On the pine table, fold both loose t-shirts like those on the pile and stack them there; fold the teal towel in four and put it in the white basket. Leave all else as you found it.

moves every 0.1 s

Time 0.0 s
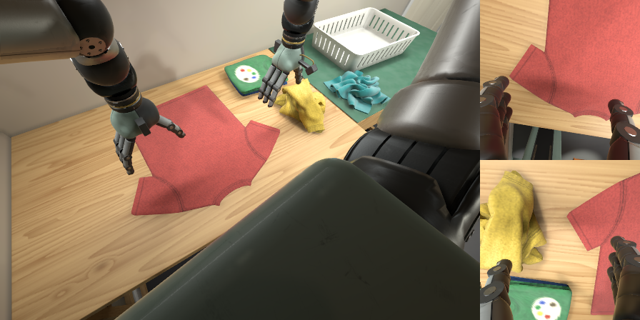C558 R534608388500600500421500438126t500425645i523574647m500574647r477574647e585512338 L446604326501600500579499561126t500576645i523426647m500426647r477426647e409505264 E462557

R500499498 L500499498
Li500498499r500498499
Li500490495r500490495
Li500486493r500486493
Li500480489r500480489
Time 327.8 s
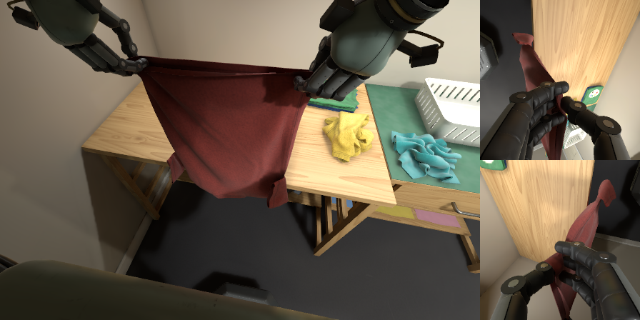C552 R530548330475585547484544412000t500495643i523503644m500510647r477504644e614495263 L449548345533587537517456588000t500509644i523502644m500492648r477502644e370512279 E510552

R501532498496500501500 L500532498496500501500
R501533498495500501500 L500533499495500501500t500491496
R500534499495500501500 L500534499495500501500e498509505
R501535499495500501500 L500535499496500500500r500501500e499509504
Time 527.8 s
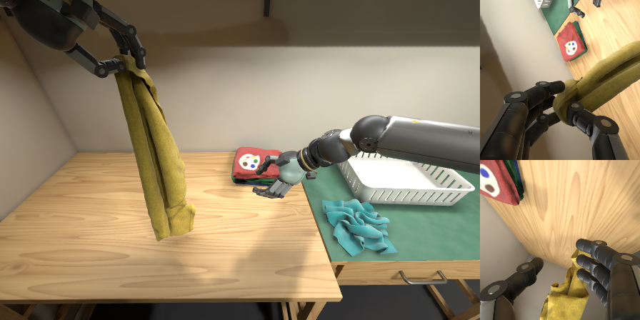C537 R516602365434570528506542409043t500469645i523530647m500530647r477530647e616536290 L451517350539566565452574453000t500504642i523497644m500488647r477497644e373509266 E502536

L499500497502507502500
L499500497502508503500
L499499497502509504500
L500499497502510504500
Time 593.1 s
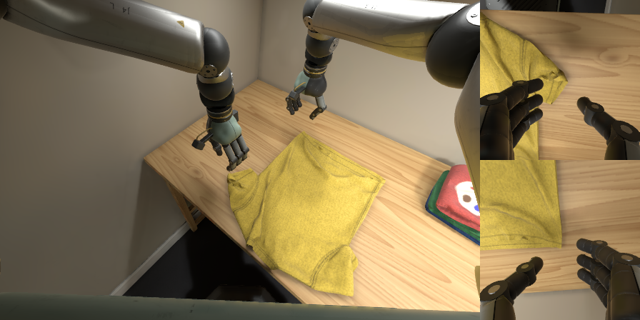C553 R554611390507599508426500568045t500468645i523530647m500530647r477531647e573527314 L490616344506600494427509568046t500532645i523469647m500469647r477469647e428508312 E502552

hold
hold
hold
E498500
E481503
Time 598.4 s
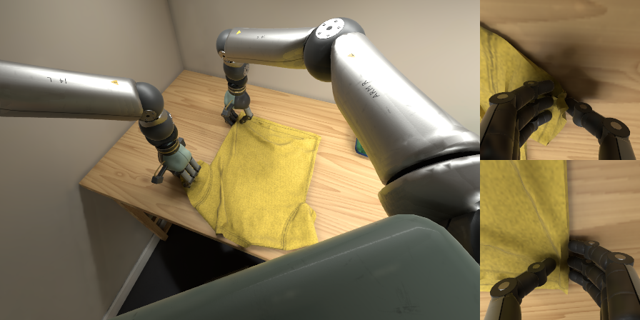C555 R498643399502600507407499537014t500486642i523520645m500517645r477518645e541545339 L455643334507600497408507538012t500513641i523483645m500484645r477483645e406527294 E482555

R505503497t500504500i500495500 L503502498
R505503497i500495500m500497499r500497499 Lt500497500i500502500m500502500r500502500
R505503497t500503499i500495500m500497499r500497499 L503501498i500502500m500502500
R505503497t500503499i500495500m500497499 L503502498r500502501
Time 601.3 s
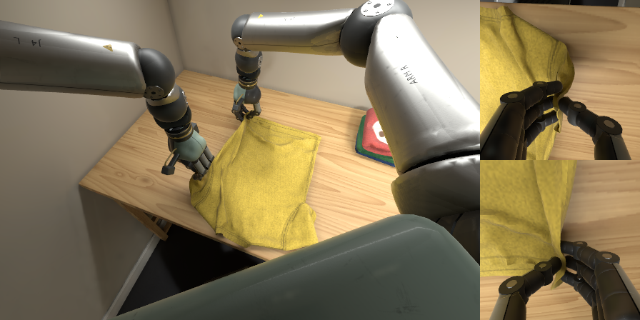C555 R507634395500600508407497537000t500493642i523506645m500511646r477506645e555538339 L471622328509600496408510538000t500507642i523494644m500489646r477493644e409515291 E482555

R512494494501500501500 L527488488499500499500
R512495494m500492498 L530491488499500498500
R512496494500500501500i500499500r500499500 L528494488
R508498496 L517497492
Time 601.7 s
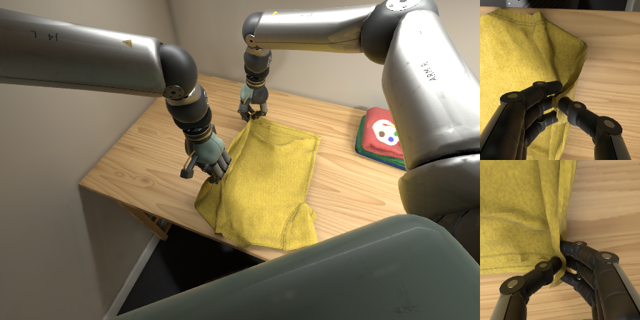C555 R511632393499600508407496537000t500494643i523506645m500512647r477506645e563537338 L481619323511599495408512537000t500507642i523494644m500489646r477493644e415515293 E482555

Rt500506497i500498499m500491497 L506499496
R499499498t500507497
R498499498r500499500
Ri500499500
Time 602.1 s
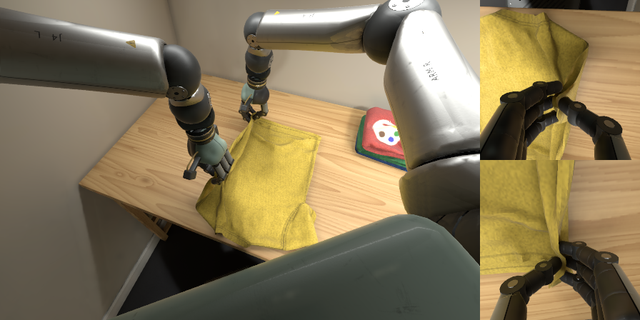C555 R512632393499600508407496537000t500494643i523505644m500512647r477505645e564537338 L483619323511599495408512537000t500507642i523494644m500489646r477493644e416515293 E482555

hold
hold
Ri500499500
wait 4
R503497497501500501500 L512499495500500499500
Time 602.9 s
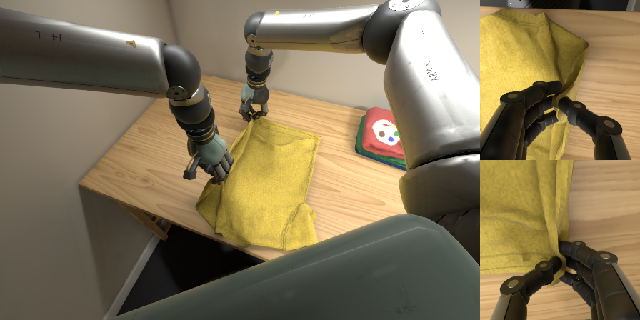C555 R512632393499600508407496537000t500494643i523505645m500512647r477504645e564537338 L483619323511599495408512537000t500507642i523494644m500489646r477493644e415515293 E482555

R507496495501501502500 L524499490
R510498494 L528503488500500499500e518504507
R510501494500500501500 L526507488e517506507
R509504495 L524511489500500498500e516509507
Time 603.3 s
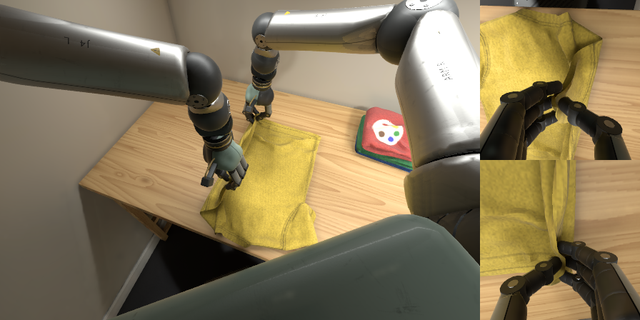C555 R515632391496600509408493538000t500494643i523505645m500512647r477504645e570536337 L494621318512599495408513537000t500507642i523494644m500489646r477493644e422516296 E482555

R508505496501500501500 L521513490e515513508
R507506496 L517515492500500499500e513514508
R506506496500500501500 L516516492e513514507
R505507496500500501500 L513517494500500498500e511514506
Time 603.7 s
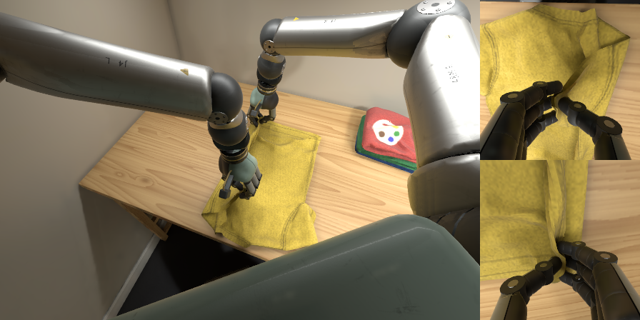C555 R519635390495599510408492538000t500494643i523505645m500512647r477504645e574538337 L503627315514599495408515537000t500507642i523494644m500489646r477493644e429521299 E482555

R504507497 L511517494
R502507498501500501500 L507517496
R501507498 L505518496500500499500
R501506498 L504517498
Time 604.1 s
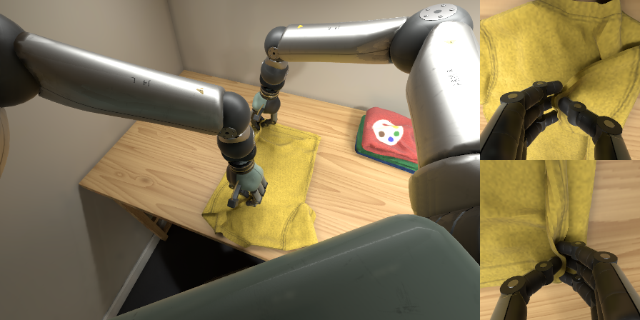C555 R520639389494599510408490538000t500494643i523505645m500512647r477504645e576540336 L506635313515599494409517537000t500507642i523494644m500489646r477493644e432527301 E482555

R501506498500500501500 L502516498499500499500
R500504498 L500510498
hold
Ri500499500m500490497 L499499499501500500500
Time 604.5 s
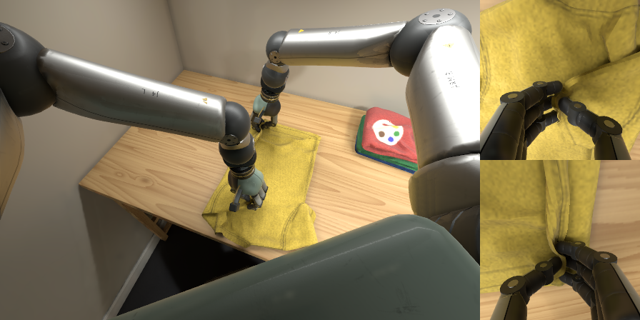C555 R520641389493599510408489538000t500494643i523504644m500512647r477504645e577541336 L507640313516598493409518537000t500507642i523494644m500489646r477493644e433531302 E482555

hold
Rt500507497
Rr500499500
hold
Rt500508497
R499499500
Ri500499500
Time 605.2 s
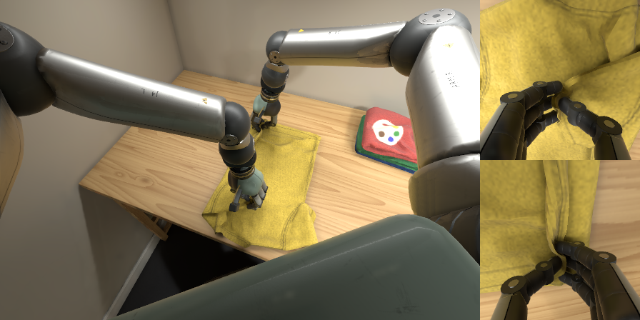C555 R520641389493599510408489538000t500494643i523503644m500512648r477503645e577541336 L507640313516598494409517537000t500507642i523494644m500489646r477493644e433531302 E482555

R499499499t500508496m500489496r500499499
hold
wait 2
R501499498500499497500 L502499498
R503499497499499494500 L504498497
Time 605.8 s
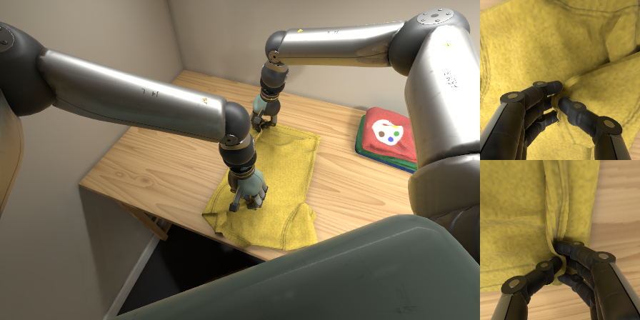C555 R520641389493599510408490538000t500494643i523503645m500512648r477502644e576541336 L507640313516598494409517537000t500507642i523494644m500489646r477493644e433531302 E482555

R503499498498500493500 L505498496
R503498498498500494500 L504499496
R501498498498500496500t500504498i500501500m500491497r500502501 L502499497t500498500i500499501m500504499r500499501
R501499498t500498500i500505501m500496498r500506502 Lt500503502i500496502m500501500r500497502
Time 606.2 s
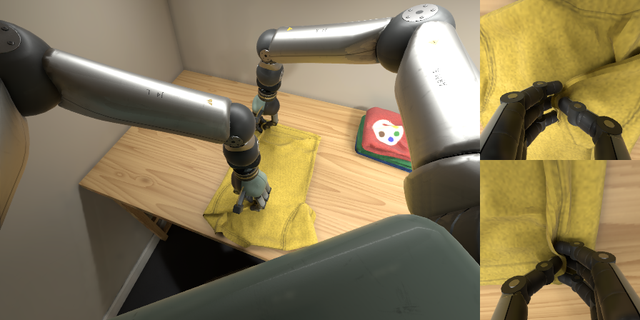C555 R522640389502600507407499537000t500494643i523503645m500512648r477502644e571540338 L509640312516598494409517537000t500507642i523494644m500489646r477493644e434531302 E482555

Rt500493502i500508502m500499499r500509503 L500499499t500506503i500495502m500499500r500495502
Rt500492502m500500499 Lt500507503m500499500
Rt500493501i500505501 Li500497501r500497501
Rt500496500 Lt500503501
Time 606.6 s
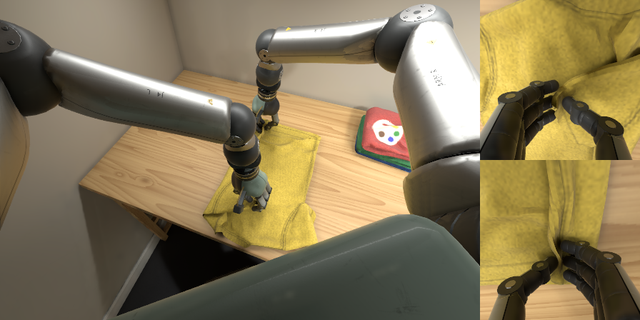C555 R522641389503600507407500537006t500488645i523510646m500511647r477511647e570540338 L510640312516598494409517537006t500513645i523489646m500489646r477489646e434531302 E482555

Rt500499500
Rt500499500i500502500m500502500r500502500 Lt500502500i500498500m500498500r500498500
Rt500497500i500504500m500504500r500504500 Lt500504500i500496500m500496500r500496500
hold
hold
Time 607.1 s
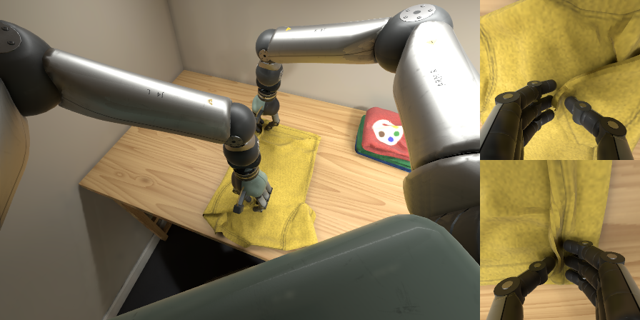C555 R522641389503600507407500537012t500484645i523514646m500514647r477514647e570540338 L509640312516598494409517537013t500516645i523486646m500486646r477486646e434531302 E482555

hold
Rt500496500i500504500m500504500r500504500 Lt500504500i500496500m500496500r500496500
Rt500496500r500504500
hold
hold
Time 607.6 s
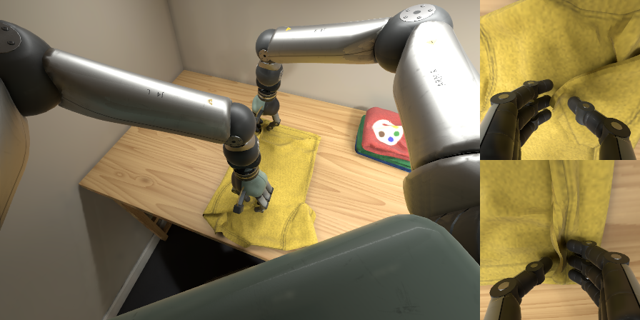C555 R522641389503600507407500537021t500480645i523518646m500519647r477518647e570540338 L509640312516598494409517537021t500520645i523482647m500481646r477481646e434531302 E482555

hold
R500499498 L501499498
R506498496500500498500 L506499496
R512498494499500497500 L512500494
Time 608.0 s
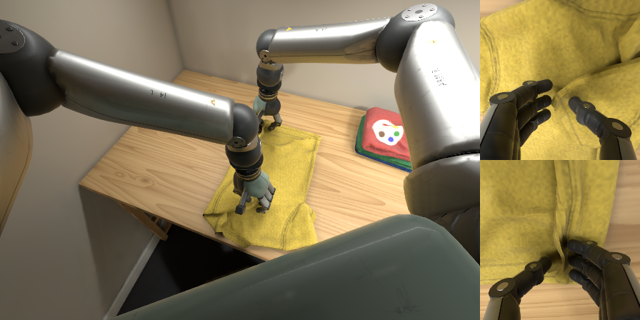C555 R523641388504600507407501537022t500480645i523519646m500519647r477519647e571540337 L511640311516598494409517537022t500521645i523481647m500481646r477481646e435531302 E482555

R515498493499500498500e506495498 L515500493
R516499492 L516499493
R516498492 L517499492
R516499492 L517499492
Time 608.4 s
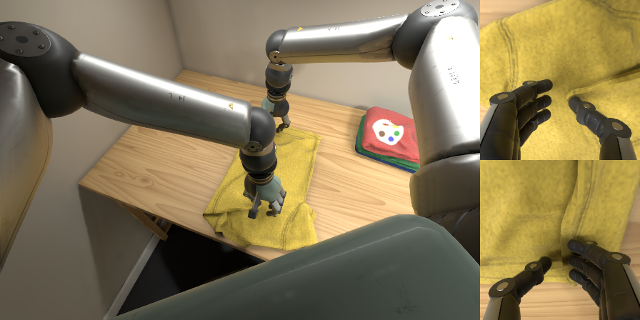C555 R531640385506600506407503537022t500480645i523519647m500519647r477519647e576538336 L519639308516598494409517537022t500521645i523481647m500481646r477481646e441532303 E482555

R515499493 L515499493e514501500
R514498493t500499500i500501500m500501500r500501500 L513498493500499500500t500501500i500499500m500499500r500499500e515498499
R513491494501500501500 L512492493e510496499
R511484494501500503500t500498500i500502500m500501500r500502500 L511485494500500500500t500502500i500498500m500498500r500498500
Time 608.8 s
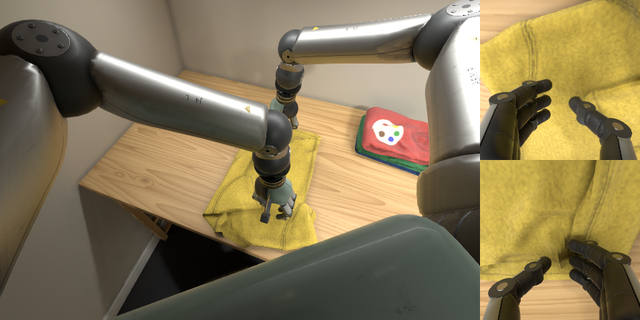C555 R537639383505600506407502537023t500479645i523519647m500520647r477519647e583537333 L524638306516599494408517536023t500521645i523481647m500480646r477481646e447532302 E482555

R508475495t500496500i500504500m500503500r500504500 L509476496501500502500t500504500i500496500m500497500r500496500
R506470496 L506472497502500505500m500497500r500497500
R502479497 L503481497
Ri500501500 L501493498t500501500i500499500
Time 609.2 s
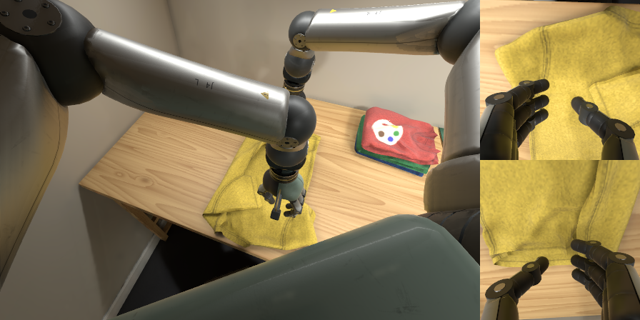C555 R539629382503600507407500537029t500476645i523523647m500522647r477523647e589533331 L527629305511599495408512537029t500524645i523477647m500478647r477477647e451526301 E482555

hold
hold
R500499499
R500498498501500500500
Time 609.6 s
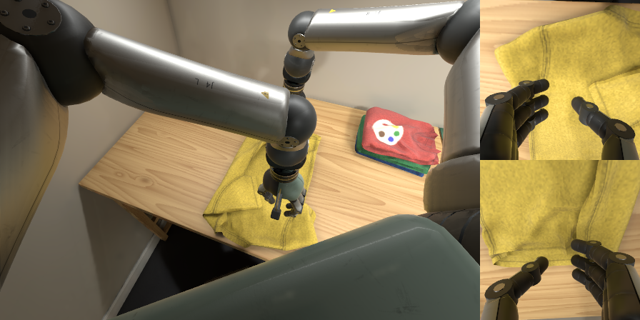C555 R539629381503600507407500537029t500475645i523523647m500522647r477523647e589533331 L527629305511599495408512537030t500525645i523477647m500477647r477477647e451526301 E482555

R500496496501498500500m500501500 L493497499501498501500m500499500r500499500
R500493493500494500500 L480493500501494501500
R499490490499491500500t500499500i500501500r500501500 L470489500501491501500t500501500i500499500
R498488489499490501500 L467488499501490501500e471490498
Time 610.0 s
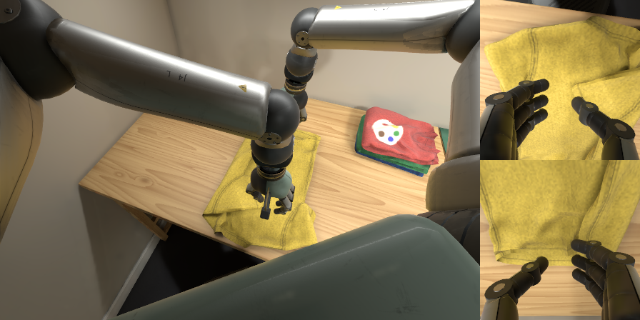C555 R539626379502600507404500528031t500475645i523523647m500523647r477523647e591532329 L518626305510599498404511527031t500525645i523477647m500476647r477477647e444524301 E482555

R499488488499490501500m500501500 L467488499501490501500m500499500r500499500e472489496
R501489488499490500500t500499500i500501500 L467488500500490501500t500501500i500499500
R500489487499489500500t500499500i500501500m500501500r500501500 L465488501500489502500t500501500i500499500m500499500r500499500
R499490486499489501500 L463489502501489502500t500501500
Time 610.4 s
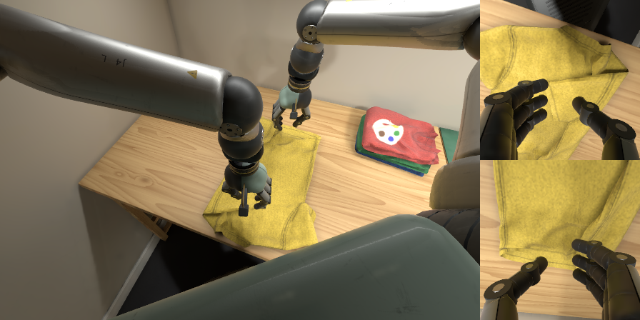C555 R539621374500600505401499512032t500474645i523524647m500524647r477524647e595529327 L503620306509600500401509512033t500526645i523476647m500476647r477476647e431519299 E482555

R497491484499489501500t500499500i500501500m500501500r500501500 L463490504501489502500t500501500i500499500m500499500r500499500
R495492482499489500500t500499500e503494497 L461491507501489502500t500501500
R493493480499489500500t500498500i500501500m500502500r500501500e501491497 L459492511501489502500t500502500i500499500m500499500r500498500
R489494478499490501500i500501500e499488497 L458492514501489501500i500499500m500499500r500499500
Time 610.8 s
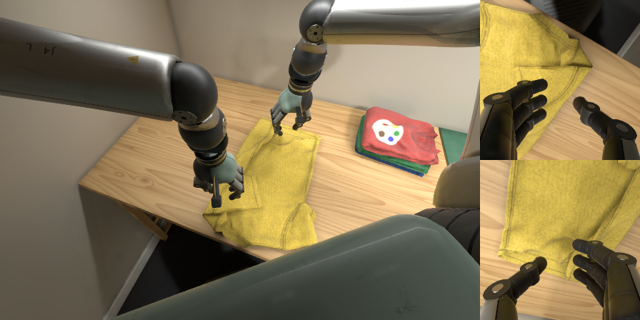C555 R537619366498600504400498495035t500473645i523525647m500525647r477525647e597527325 L486617311506600503400506495035t500527645i523475647m500475647r477474647e416516295 E482555

R485494477499490501500i500502500r500502500e496489499 L458492517501490501500i500498500m500498500r500498500
R482494475499489500500e493493502 L457492521501489502500r500499500
R480495474499489500500t500499500m500501500e492495503 L458494524500489502500t500501500r500499500
R477496473499488501500e489495504 L459495527500488502500r500499500
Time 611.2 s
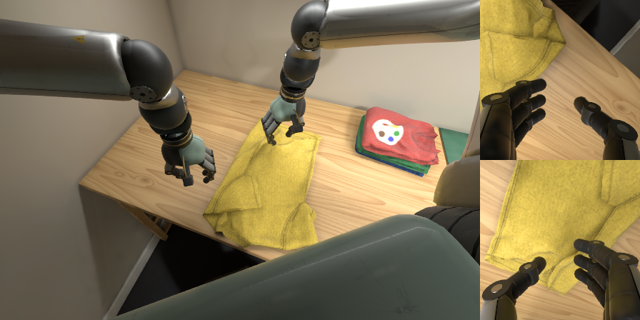C555 R529617355497600503402498478037t500472645i523527647m500526647r477527647e596523325 L468614322504600504402504478037t500528645i523473647m500473647r477473647e404515289 E482555

R476496473499488501500t500498500i500501500m500502500r500501500 L460495527501488502500t500502500i500499500m500499500
R476497474499489500500 L462496526502489502500r500499500e488498492
R474497474499489500500i500502500r500502500 L464497527502489502500i500498500m500498500r500499500
R473498476499490501500 L467497528501489502500m500499500r500499500
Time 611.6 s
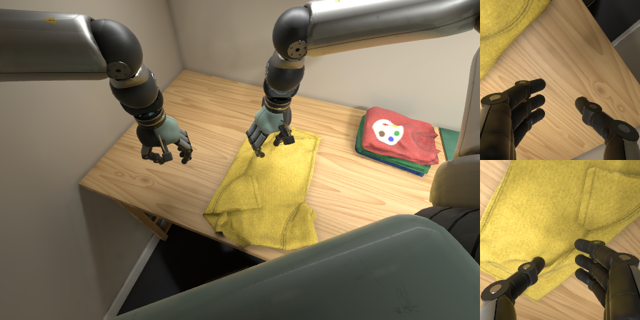C555 R518615344496600501408497462040t500470645i523528647m500528647r477528647e589521327 L451613334500600506408502462040t500530645i523472647m500472647r477472647e398515286 E482555

R472498478499490501500t500499500m500501500 L470498529501490501500t500501500m500499500r500498500
R471499478498490501500 L473499531501491501500m500499500
R468499478499491501500t500498500i500501500m500501500r500501500e470493508 L474499532501491502500t500502500i500499500
R468499480499492500500e468494508 L477498531501491502500m500499500
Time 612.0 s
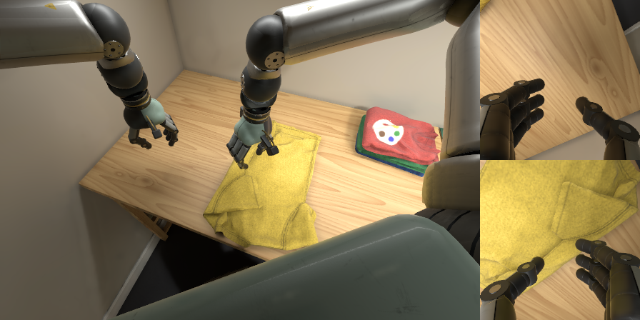C555 R505615335495600499414495449042t500469645i523529647m500529647r477529647e579519331 L440613349497600506414501449042t500531645i523471647m500471647r477471647e399517287 E482555

R469498482499491500500i500501500m500501500e469498508 L479498530502491501500i500499500m500499500r500499500
R470499482499491501500e470499506 L480499531502492501500
R471499483500492501500t500499500i500501500m500502500r500501500 L481499530501493502500t500501500i500499500m500499500
R472499483500493501500 L482498528501493502500
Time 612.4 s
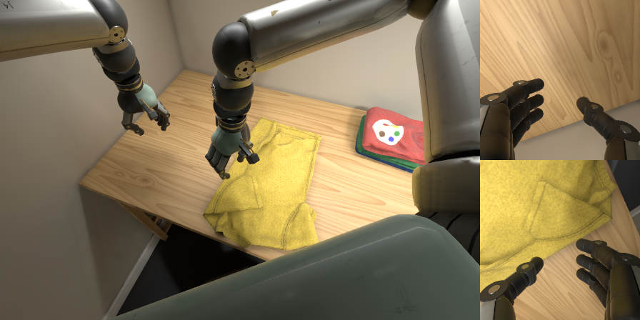C555 R491615328495600497421495439044t500468645i523530647m500530647r477530647e566517333 L431612363495600507421500439044t500532645i523470647m500470647r477470647e405519291 E482555

R473499483499493501500t500499500i500501500r500501500 L482498527501492501500i500499500m500499500r500499500
R474499484499493501500 L482499526501492501500m500499500
R481499488500495500500 L486499519501495501500
R491499494500497500500 L494499508501498501500
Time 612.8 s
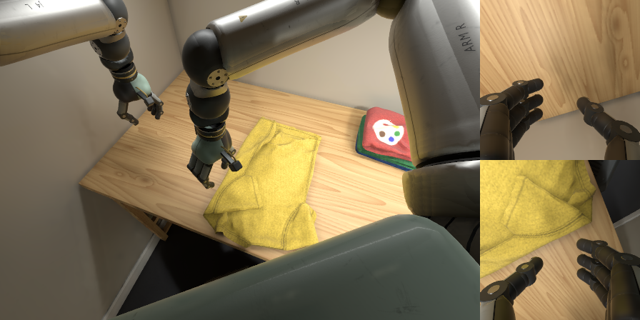C555 R482615322495600496427494432045t500468645i523530647m500531647r477530647e555517334 L424612373493600507427500432045t500532645i523470647m500469647r477469647e413523296 E482555

L499498500
hold
L501498499501500500500
L500499499
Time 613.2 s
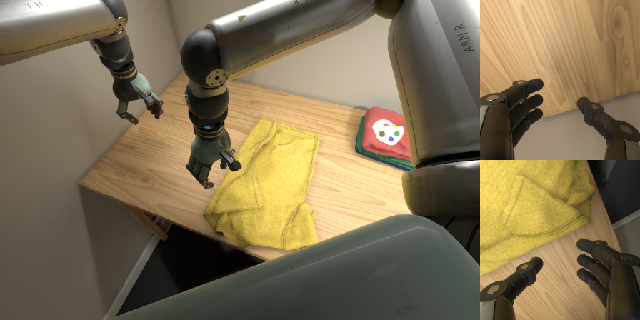C555 R482615322495600496427493432045t500468645i523530647m500531647r477530647e554517334 L424612373493599508427500432045t500532645i523470647m500469647r477469647e413523296 E482555

hold
R501500499
hold
hold
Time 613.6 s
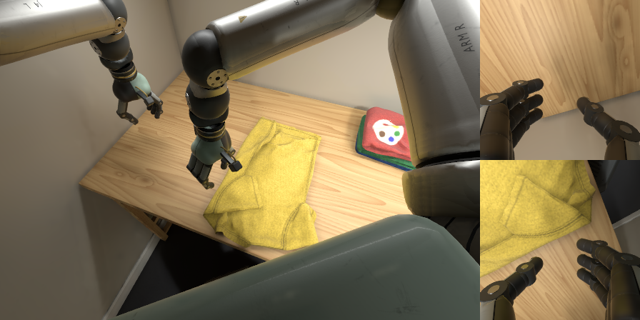C555 R482615322495600496427493432045t500468645i523530647m500531647r477530647e554518334 L424612373493599508427500432045t500532645i523470647m500469647r477469647e413523296 E482555

hold
B500500498
B500502492
B500504484
B500506475
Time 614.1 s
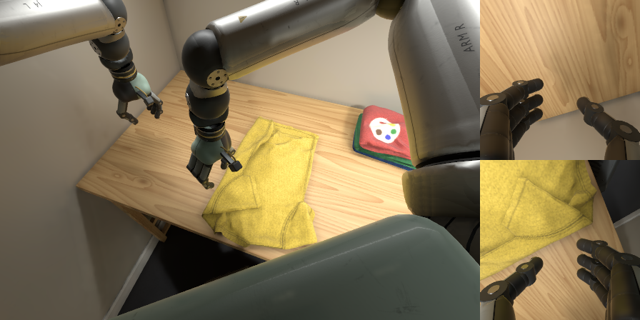C555 R482615322495600496427493432045t500468645i523531647m500531647r477530647e554518334 L424612373493599508427500432045t500532645i523470647m500469647r477469647e413523296 E482555

B500508466
B500511458
B500512451
R500499499 B500513444
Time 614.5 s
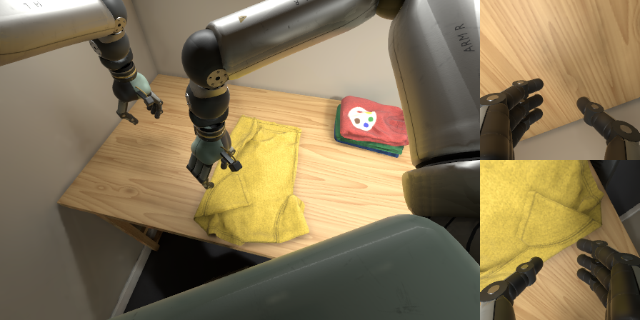C555 R482615322495600496427493432045t500468645i523531647m500531647r477530647e554518334 L424612373493599508427500432045t500532645i523470647m500469647r477469647e413523296 E482555

B500515438
B501517432
B501517428
B501518425
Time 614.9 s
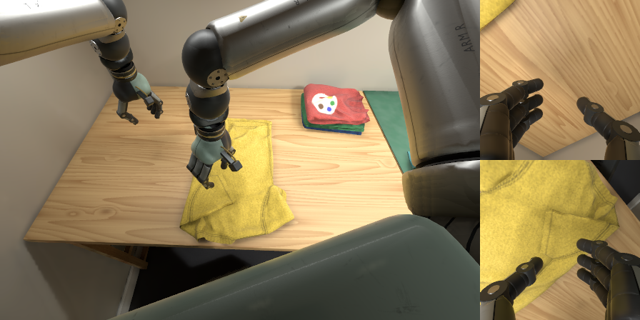C555 R482615322495600496427493432045t500468645i523531647m500531647r477530647e554517334 L424612373493599508427500432045t500532645i523469647m500469647r477469647e413523296 E482555

B501519421
B501519421
B501519419
B501519419
